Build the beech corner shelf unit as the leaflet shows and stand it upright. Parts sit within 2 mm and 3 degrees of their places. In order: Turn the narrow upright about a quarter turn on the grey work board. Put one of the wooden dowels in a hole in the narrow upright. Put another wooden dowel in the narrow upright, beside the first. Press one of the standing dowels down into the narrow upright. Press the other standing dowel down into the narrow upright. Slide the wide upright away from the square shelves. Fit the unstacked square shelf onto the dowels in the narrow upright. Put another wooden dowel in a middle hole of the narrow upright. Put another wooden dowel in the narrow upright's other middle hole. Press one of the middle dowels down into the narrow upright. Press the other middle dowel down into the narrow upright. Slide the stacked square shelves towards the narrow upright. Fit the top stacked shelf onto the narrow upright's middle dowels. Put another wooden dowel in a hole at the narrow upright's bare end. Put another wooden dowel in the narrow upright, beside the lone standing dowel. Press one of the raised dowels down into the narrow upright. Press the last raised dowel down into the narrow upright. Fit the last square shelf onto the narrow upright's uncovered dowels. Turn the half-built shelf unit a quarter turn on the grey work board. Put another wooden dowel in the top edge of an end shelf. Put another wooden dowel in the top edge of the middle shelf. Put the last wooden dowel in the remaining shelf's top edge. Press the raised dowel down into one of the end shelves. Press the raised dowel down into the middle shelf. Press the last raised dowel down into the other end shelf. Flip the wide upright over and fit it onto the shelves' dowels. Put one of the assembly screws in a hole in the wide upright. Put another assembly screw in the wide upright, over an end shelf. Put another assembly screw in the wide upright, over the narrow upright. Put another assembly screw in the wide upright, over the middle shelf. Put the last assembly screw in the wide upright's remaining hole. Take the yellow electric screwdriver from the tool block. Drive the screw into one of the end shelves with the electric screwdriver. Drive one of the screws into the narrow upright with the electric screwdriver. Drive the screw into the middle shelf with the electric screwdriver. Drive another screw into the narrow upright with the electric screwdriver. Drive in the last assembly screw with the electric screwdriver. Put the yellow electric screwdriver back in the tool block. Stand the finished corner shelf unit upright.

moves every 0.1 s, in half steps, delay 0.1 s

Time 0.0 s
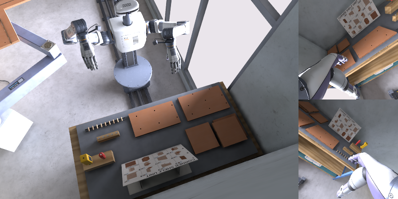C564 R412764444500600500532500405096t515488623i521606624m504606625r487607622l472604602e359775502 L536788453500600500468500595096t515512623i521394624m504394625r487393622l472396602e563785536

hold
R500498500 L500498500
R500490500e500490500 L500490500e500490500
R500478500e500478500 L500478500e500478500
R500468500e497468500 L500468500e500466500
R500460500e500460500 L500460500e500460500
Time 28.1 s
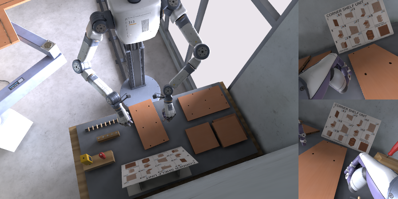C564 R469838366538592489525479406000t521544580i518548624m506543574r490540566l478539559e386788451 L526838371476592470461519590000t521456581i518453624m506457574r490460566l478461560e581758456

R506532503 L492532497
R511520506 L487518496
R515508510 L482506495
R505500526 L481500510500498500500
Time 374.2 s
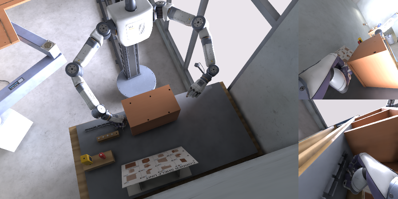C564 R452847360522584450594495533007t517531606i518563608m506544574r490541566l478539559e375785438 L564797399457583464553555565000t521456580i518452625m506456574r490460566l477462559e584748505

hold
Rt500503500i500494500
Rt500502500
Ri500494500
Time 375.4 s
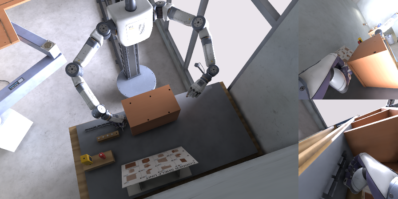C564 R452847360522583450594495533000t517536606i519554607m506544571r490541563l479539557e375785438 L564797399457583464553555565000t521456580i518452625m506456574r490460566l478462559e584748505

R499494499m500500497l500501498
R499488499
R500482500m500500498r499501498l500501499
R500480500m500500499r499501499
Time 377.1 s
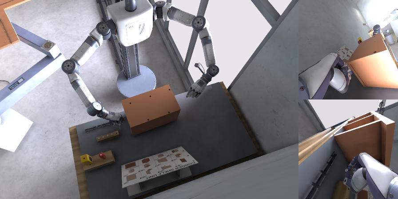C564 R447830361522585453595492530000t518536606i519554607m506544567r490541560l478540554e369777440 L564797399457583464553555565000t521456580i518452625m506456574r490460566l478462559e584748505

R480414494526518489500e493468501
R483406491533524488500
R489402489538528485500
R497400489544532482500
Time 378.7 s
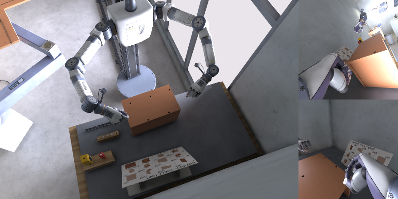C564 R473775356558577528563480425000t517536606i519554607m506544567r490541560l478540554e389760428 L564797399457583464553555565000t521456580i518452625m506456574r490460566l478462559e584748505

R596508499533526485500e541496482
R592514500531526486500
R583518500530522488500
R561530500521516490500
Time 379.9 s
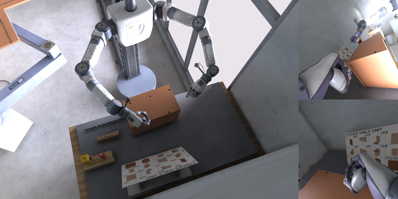C564 R500787357574557534541501409000t517536606i519554607m506544567r490541560l478540554e400765424 L564797399457583464553555565000t521456580i518452625m506456574r490460566l478462559e584748505

R500510503
R499514501
R500512500
R500512500
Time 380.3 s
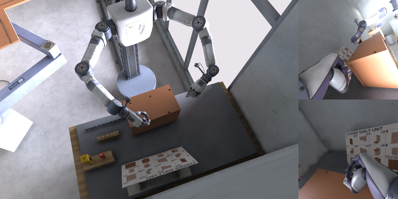C564 R500789357574558534541501409000t517536606i519554607m506544567r490541560l478540554e399767425 L564797399457583464553555565000t521456580i518452625m506456574r490460566l478462559e584748505

R500512500
R500512500
R500514500
R500516500
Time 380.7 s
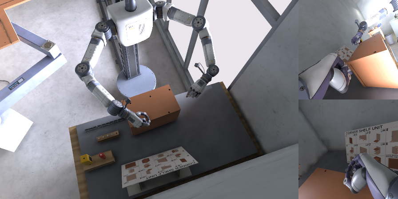C564 R500791357574557534541501409000t517536606i519554607m506544567r490541560l478540554e399768425 L564797399457583464553555565000t521456580i518452625m506456574r490460566l478462559e584748505

R500514500
R500508500
hold
R500500500
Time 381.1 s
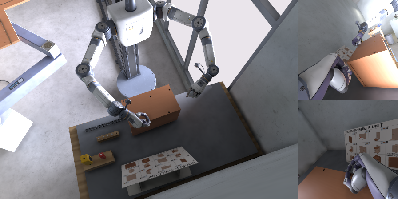C564 R500794357574558534541501409000t517536606i519554607m506544567r490541560l478540554e399769425 L564797399457583464553555565000t521456580i518452625m506456574r490460566l478462559e584748505

hold
hold
Rt500501499i500499500
Rt499500500i500499500
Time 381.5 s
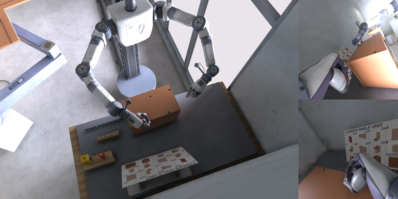C564 R500794357574558534541501409000t517536606i519554607m506544567r490541560l478540554e399769425 L564797399457583464553555565000t521456580i518452625m506456574r490460566l478462559e584748505

Rt500498500i500502500
Rt500495502i499505500
Rt501493502i499509500m500500502r500500502l500500501
Rt500496500r500499503l500500502
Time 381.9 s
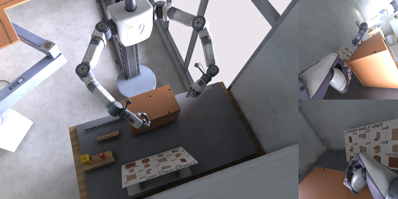C564 R500794357574558534541501409002t517533607i519557607m506544567r490541560l478540554e399769425 L564797399457583464553555565000t521456580i518452625m506456574r490460566l477462559e584748505

Rm500500502r500498503l500500503
Rm500500502r500499503l500500502
R500496500i500501500m500500505l500500502
R500488500m500500502r500500502
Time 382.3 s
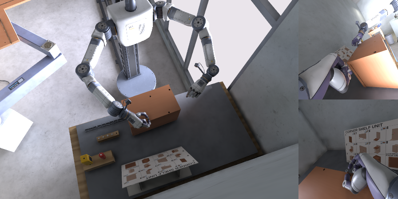C564 R500794357574558534541501409008t517530606i518563608m506544570r490540564l478540557e399769425 L564797399457583464553555565000t521456580i518452625m506456574r490460566l478462559e584748505

R500472500m500500502r500500502e499478499
R500454500m500500502
R486456497497500506500m500500502l501499501
R459478492493500515500
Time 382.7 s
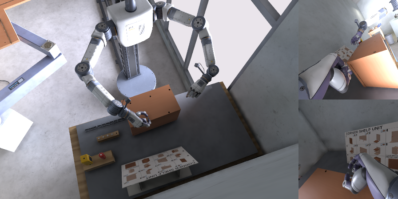C564 R500787357574558534541501409008t517530606i518564608m506544574r490540566l478540558e399764425 L564797399457583464553555565000t521456580i518452625m506456574r490460566l477462559e584748505

R425504486487500529500
R398516481482500542500
R384518478479500548500l500500501e459458518
R379518478478500552500e459460521
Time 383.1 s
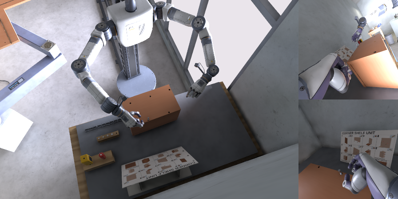C564 R483788353559576527541501409008t517530606i518564608m506544574r490540566l479539559e391758427 L564797399457583464553555565000t521456580i518452625m506456574r490460566l478462559e584748505

R382520478478500552500
R382522478478500552500
R383524477479500551500
R383530477479500551500
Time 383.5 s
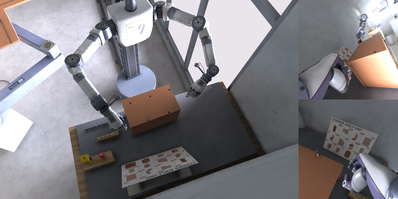C564 R457793348527596512540500408008t517530606i518564608m506544574r490540566l478539560e384753431 L564797399457583464553555565000t521456580i518452625m506456574r490460566l478462559e584748505

R404552482482500542500e473498515
R432586488487500529500e479514510
R466614494493500515500e490528501
R486632497e499542496
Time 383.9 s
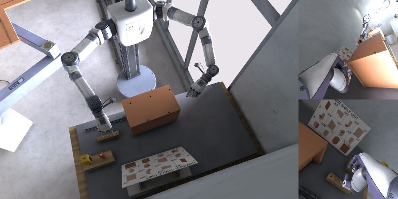C564 R438807344501600501540500408008t517530606i518564608m506544574r490540566l478539560e380756433 L564797399457583464553555565000t521456580i518452625m506456574r490460566l478462559e584748505

R499620499e506538494
R500596500e510528493
R501560501e509518494
R501526501e504512496
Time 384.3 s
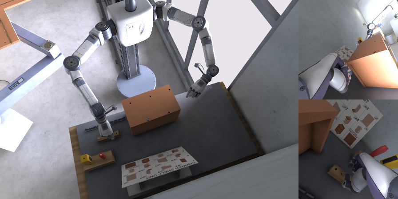C564 R437830343500600500540500408008t517530606i518564608m506544574r490540566l478539560e381762431 L564797399457583464553555565000t521456580i518452625m506456574r490460566l478462559e584748505

hold
hold
hold
R500508500
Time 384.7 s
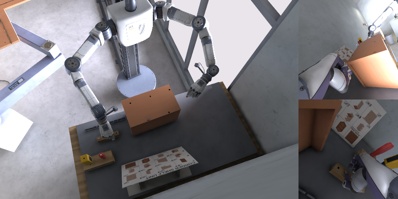C564 R437832344500600500540500408008t517530606i518564608m506544574r490540566l478539560e381763431 L564797399457583464553555565000t521456580i518452625m506456574r490460566l477462559e584748505

R500518500
R499520501
R500516500
R500512500
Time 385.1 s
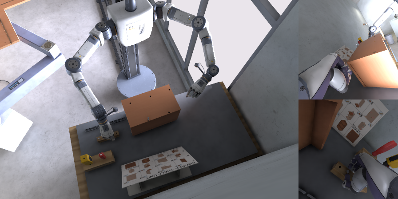C564 R437835344500600500540500408008t517530606i518564608m506544574r490540566l478539560e382764431 L564797399457583464553555565000t521456580i518452625m506456574r490460566l478462559e584748505

R500510500
hold
R500502500
hold
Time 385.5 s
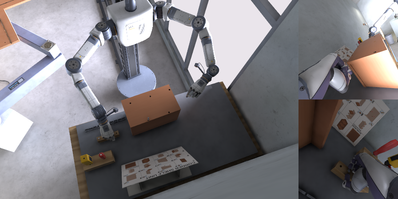C564 R437836344500600500540500408008t517530606i518564607m506544574r490540566l478539560e382765431 L564797399457583464553555565000t521456580i518452625m506456574r490460566l478462559e584748505

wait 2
Rt500505500i500496500
hold
Ri500496500
Ri500496500
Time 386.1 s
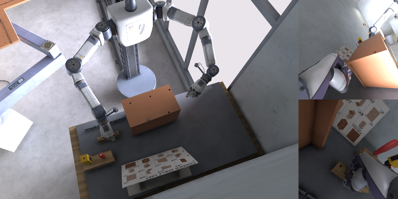C564 R437836344500600500540500408002t517535606i518560607m506544574r490540566l478539560e382765431 L564797399457583464553555565000t521456580i518452625m506456574r490460566l478462559e584748505

Rt500501500i500496500
Rt500497500i500496500
Rt500498500i500499500
Rt500500499m500500498r500501499l501500498
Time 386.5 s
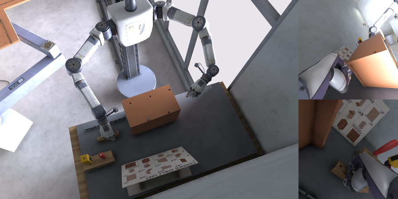C564 R437836344500600500540500408002t517533606i518557608m506544574r490540566l478539560e382765431 L564797399457583464553555565000t521456580i518452625m506456574r490460566l477462559e584748505

R500498500i500500499m500500497r500501498
R500490500t500502499i500499499m500500497r500500497l500500497
R500480500m500500497r500500497
R500474500l500500498
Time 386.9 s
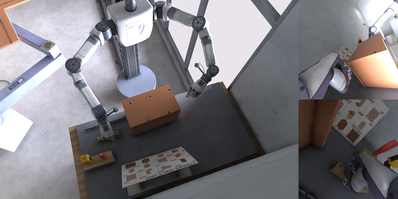C564 R437834344500600500540500408001t517534606i519557607m507544571r490540563l478540557e381764431 L564797399457583464553555565000t521456580i518452625m506456574r490460566l478462559e584748505

R500478500r500501498
R500486500
R500496500
hold
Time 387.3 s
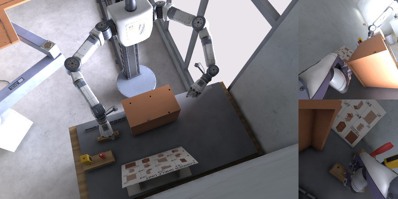C564 R437831344500600500540500408001t517535606i519557607m507544570r490541561l479540556e381763432 L564797399457583464553555565000t521456580i518452625m506456574r490460566l478462559e584748505

hold
R500486500
R500470500
R500456500
R501450501e496476504
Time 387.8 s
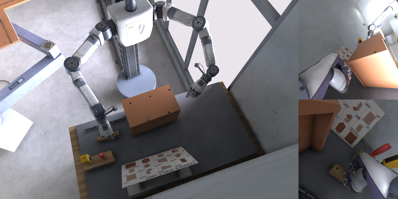C564 R437828344500600500540500408001t517535606i519557607m507544570r490541561l479540556e380762432 L564797399457583464553555565000t521456580i518452625m506456574r490460566l478462559e584748505

R498440507
R496430515
R491408525
R488384531
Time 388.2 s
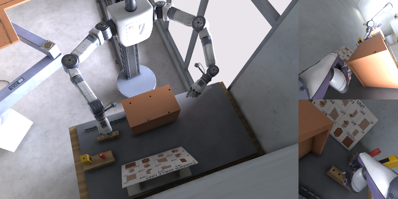C564 R436814346500600500540500408001t517535606i519557607m507544570r490541561l479540556e376756435 L564797399457583464553555565000t521456580i518452625m506456574r490460566l478462559e584748505

R488374534e476464521
R494376537e481460521
R513384543501498501500
R542406549501496501500
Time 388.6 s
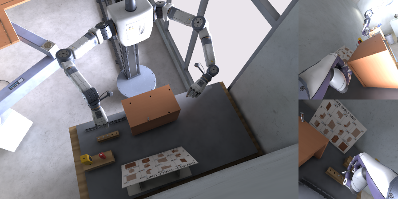C564 R434788353500600500540499408001t517535606i519557607m507544570r490541561l479540556e372749439 L564797399457583464553555565000t521456580i518452625m506456574r490460566l478462559e584748505

R578440555
R602476560500494500500t501501500i500499500
R618496561e537476481
R618500561503494500500e546474478
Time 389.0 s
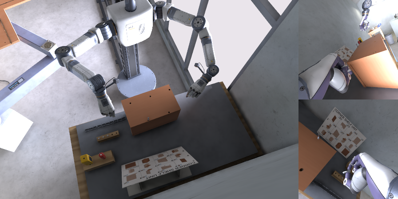C564 R451778365500600499543499410001t517535606i519557607m507544570r490541561l479540556e377744437 L564797399457583464553555565000t521456580i518452625m506456574r490460566l477462559e584748505

R616498560503494500500e553474477
R616498560500494500500i500498500e561472477
R616498560500494500500e567472477
R618498561500494500500e574474479
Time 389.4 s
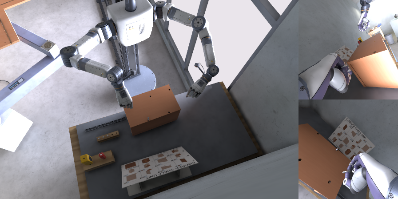C564 R475777378499600500547500412000t518535606i519557608m507544570r490541561l479540556e389738432 L564797399457583464553555565000t521456580i518452625m506456574r490460566l478462559e584748505

R618498561501494499500t499502499e581476480
R618498561501494499500e585474484
R618498561500494500500e591476487
R616498560499494499500t500502500e598478492
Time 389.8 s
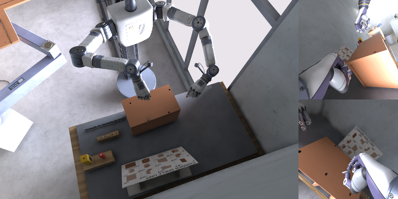C564 R499777392500600501550501414000t517535606i519556608m507544570r490541561l479540556e408733429 L564797399457583464553555565000t521456580i518452625m506456574r490460566l478462559e584748505

R618498561499494499500e600482497
R614498560500494500500e602486502
R607508555500494500500e598492506
R591522548501494499500e585500507
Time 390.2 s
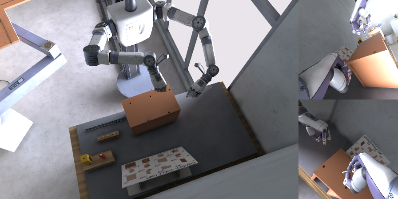C564 R523777404499600500554500416000t517535606i519556608m507544570r490541561l479540556e429730430 L564797399457583464553555565000t521456580i518452625m506456574r490460566l477462559e584748505

R555540528
R522552512
R501538501
hold
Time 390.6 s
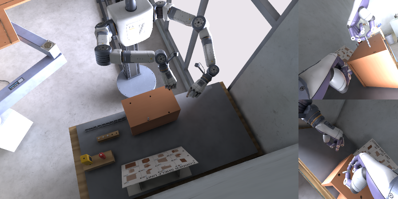C564 R533785410500600501556501417000t517535606i519556608m507544570r490541561l479540556e436733429 L564797399457583464553555565000t521456580i518452625m506456574r490460566l478462559e584748505

R500500500
R501500501
hold
hold
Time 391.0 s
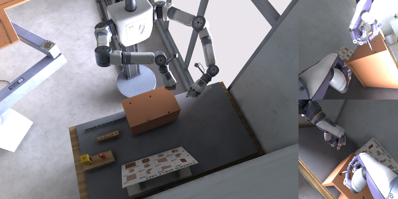C564 R533786410500600501556500417000t517535606i519556608m507544570r490541561l479540556e436733429 L564797399457583464553555565000t521456580i518452625m506456574r490460566l477462559e584748505

R497500497
hold
hold
hold
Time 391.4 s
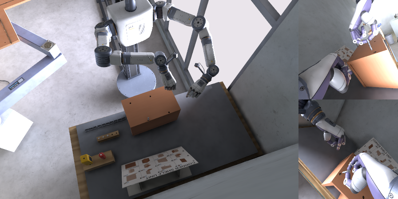C564 R533786410500600501556500417000t517535606i519556608m507544570r490541561l479540556e435733429 L564797399457583464553555565000t521456580i518452625m506456574r490460566l478462559e584748505

R501506501508500503500
R501510501518500505500
R500512500515500504500
R500512500507500502500
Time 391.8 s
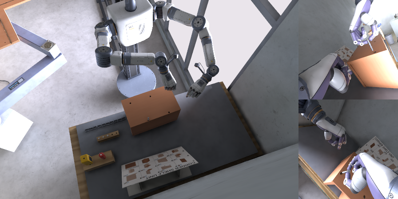C564 R533787410498600508556508417000t517535606i519556608m507544570r490541561l479540556e437735429 L564797399457583464553555565000t521456580i518452625m506456574r490460566l478462559e584748505

R500514500
R500514500
R500514500
R500514500
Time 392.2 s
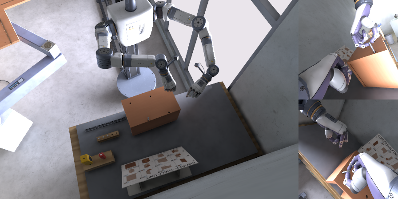C564 R533790410498599510556509417000t517535606i519556608m507544570r490541561l479540556e437737428 L564797399457583464553555565000t521456580i518452625m506456574r490460566l477462559e584748505

R500514500
R500514500
hold
hold
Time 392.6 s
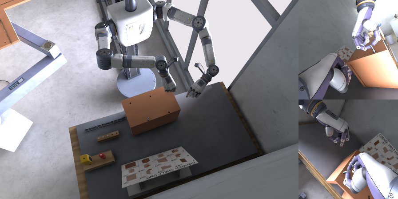C564 R533793410498599510556509417000t517535606i519556608m507544570r490541561l479540556e437738428 L564797399457583464553555565000t521456580i518452625m506456574r490460566l477462559e584748505

R500500500
hold
hold
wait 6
Rt501502499
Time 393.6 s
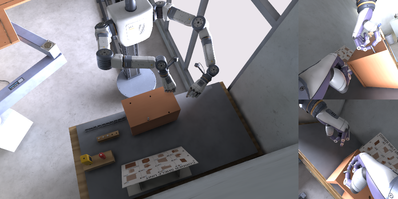C564 R533793410498600510556509417000t517535606i519556608m507544570r490541561l479540556e437738428 L564797399457583464553555565000t521456580i518452625m506456574r490460566l477462559e584748505

Rt500501500
Rt500499500i500501500
Rt500497500i500503500
Rt500495500i500505500
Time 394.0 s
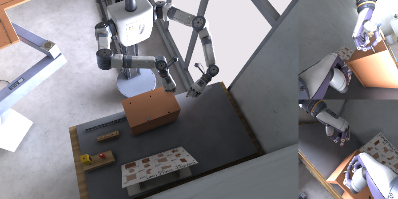C564 R533793410498600510556509417001t517534606i518558608m507544570r490541561l479540556e437738428 L564797399457583464553555565000t521456580i518452625m506456574r490460566l478462559e584748505

Rt500495501i499505500
Rt500498500i499504500m500500501r500500501l500500501
Rm500500503r500500502l500500502
Rm500499503r500499503l500499502
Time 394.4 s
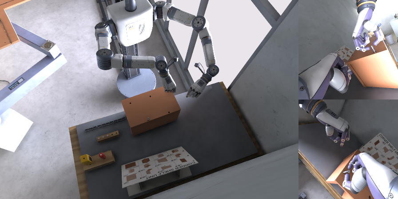C564 R533793410498600510556509417008t517531607i518563608m507544571r490541562l478540557e437738428 L564797399457583464553555565000t521456580i518452625m506456574r490460566l477462559e584748505

R500496500m500500502r500500502l500500502
R500488500m500500502r500500502
R500468500r500500502l501500502e498480507
R499448499l501500501
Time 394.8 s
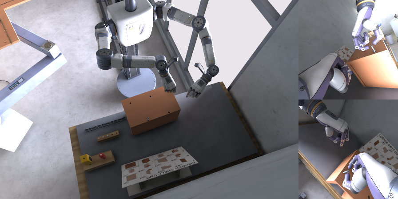C564 R533790410498600510556509417007t517531606i518563608m507543573r490540565l478539559e437736428 L564797399457583464553555565000t521456580i518452625m506456574r490460566l478462559e584748505

R480454491
R456480478499502501500
R423498461497506500500
R398502446497508500500e407502493
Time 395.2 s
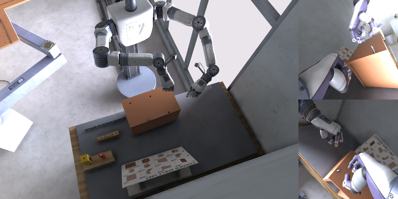C564 R525784406498600509554508416007t517531606i518563608m507543574r490540566l479539559e429734428 L564797399457583464553555565000t521456580i518452625m506456574r490460566l477462559e584748505

R384500440499508499500e395504498
R381498440497508500500e395510504
R382500442497508500500e401518507
R384500440497508500500e404518513
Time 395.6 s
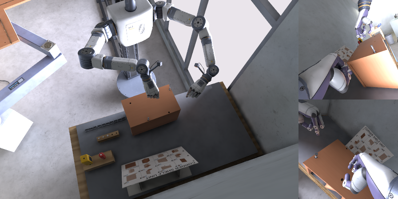C564 R501784393499600507549506413007t517531606i518563608m507543574r490540566l479539559e407736428 L564797399457583464553555565000t521456580i518452625m506456574r490460566l478462559e584748505

R384502440497508500500e411518517
R384502440497508500500e419520520
R384500440497508500500e422524523
R385500442497508500500e429524524
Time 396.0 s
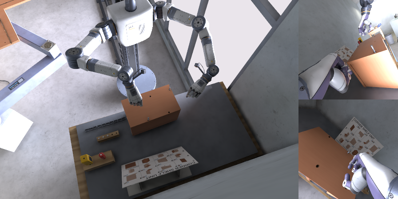C564 R476784380500600505544504410007t517531606i518563608m507543574r490540566l479539559e389741432 L564797399457583464553555565000t521456580i518452625m506456574r490460566l478462559e584748505

R384500440496508501500e436522526
R382500439496510501500e440522527
R381500440497510500500e447522526
R384500440497508500500e456522523
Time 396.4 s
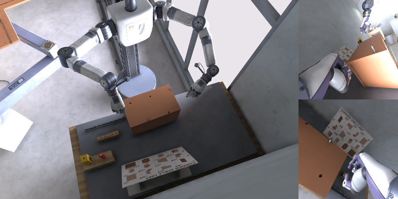C564 R452784367500600503538502408007t517531606i518563608m507543574r490540566l479539559e376746437 L564797399457583464553555565000t521456580i518452625m506456574r490460566l478462559e584748505

R385504439497508500500e464520521
R388510439497508500500e471520517
R412540443497506500500e483522508
R444582448499504501500e497526497
